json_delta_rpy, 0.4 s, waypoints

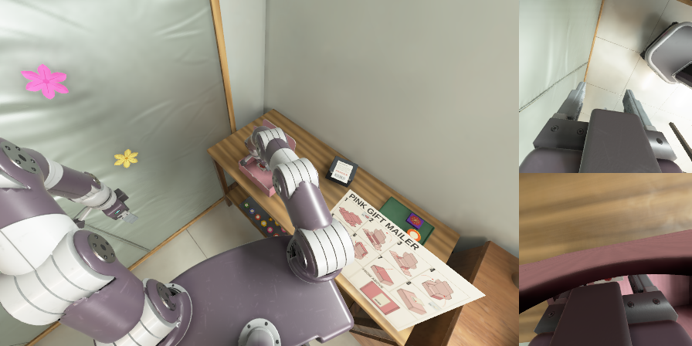R 593 -261 780, 10 -27 -96, -93 -38 1, 70. L 430 332 971, 13 4 -99, -86 -50 -13, 70. Base. Head -20 56. Camera 11 -24 1629, 52 -19 -83, -34 -94 0

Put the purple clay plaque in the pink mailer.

{"right": {"position": {"x": -7.8, "y": 4.2, "z": 52.5}}, "left": {"position": {"x": 0.0, "y": -0.1, "z": 0.1}}, "head": {"pan": 0.1, "tilt": 0.0}}
